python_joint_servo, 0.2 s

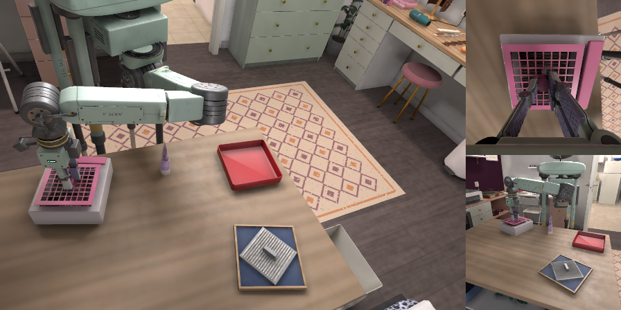R joints -1 109 74 115 66 95 11, 426 -358 99, -1 0 -100, -78 62 1, 19. Torso joints 504. Base. Camera 997 -475 790, -40 56 -73, 69 71 16
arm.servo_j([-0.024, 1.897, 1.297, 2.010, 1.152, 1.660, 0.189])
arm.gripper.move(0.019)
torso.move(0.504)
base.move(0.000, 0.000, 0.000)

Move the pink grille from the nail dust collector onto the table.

arm.servo_j([-0.021, 1.918, 1.270, 1.985, 1.123, 1.685, 0.197])
arm.gripper.move(0.000)
